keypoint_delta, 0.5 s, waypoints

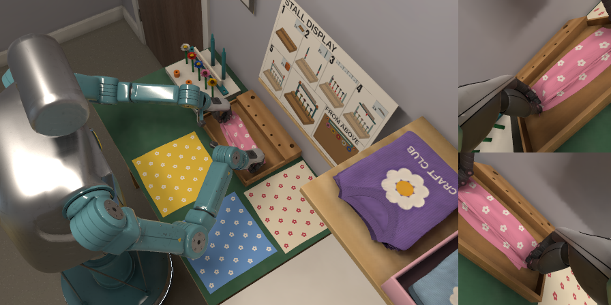R 98 1372 749, 2 100 1, 87 -3 50, 0, tips 14 43 124, 22 48 125, 4 43 123. L -10 1372 946, 2 100 1, -87 2 -48, 0, tips 17 -48 124, 22 -62 125, 4 -54 126. Base. Camera 1399, 1 86 51, 100 -2 0

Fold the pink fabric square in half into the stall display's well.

R503478501497499499497500499t507535480i496476486m501493495 L499479501492500494500501499t503468482i498520491m500514493 B500500500
